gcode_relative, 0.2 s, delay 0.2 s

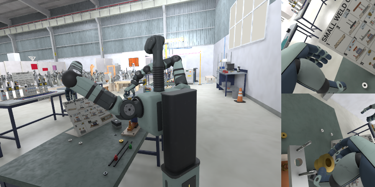R 374 32 269, 0 -1 -100, 15 99 0, 17, tips 14 19 91, 14 61 92, 5 38 53, -8 36 47. L 506 412 311, 2 0 -100, -98 -21 -2, 54, tips 12 -6 104, 18 -72 105, 3 -73 106, -11 -73 103. Base. Camera -604 525 518, 84 -51 -19, -53 -85 -6

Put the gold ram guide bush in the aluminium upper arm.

T1 G91 G1 X-3.0 Y4.9 Z-35.8 A0.4 B0.0 C1.4 S2.2
T2 G91 G1 X0.0 Y0.0 Z0.0 A0.0 B0.0 C0.0 S54.0
